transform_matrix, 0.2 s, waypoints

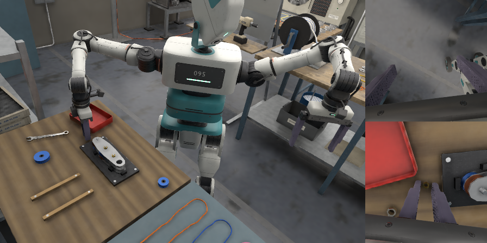R 286 -460 22, 0 0 -100, 81 59 0, 23. L 399 429 242, 0 0 -100, 0 -100 0, 128. Base. Camera 1155 -7 845, -79 -3 -61, -11 99 9
right matrix: -0.593 0.806 0.004 0.286 0.806 0.593 0.002 -0.460 0.000 0.004 -1.000 0.022; gripper: 0.023
left matrix: 1.000 0.001 0.001 0.399 0.001 -1.000 0.000 0.429 0.001 0.000 -1.000 0.242; gripper: 0.128
base: 0.000 0.000 0.000

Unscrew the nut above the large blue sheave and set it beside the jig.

right matrix: -0.490 0.872 0.004 0.287 0.872 0.490 0.002 -0.459 0.000 0.004 -1.000 0.051
left matrix: 1.000 0.001 0.001 0.398 0.001 -1.000 0.000 0.429 0.001 0.000 -1.000 0.242
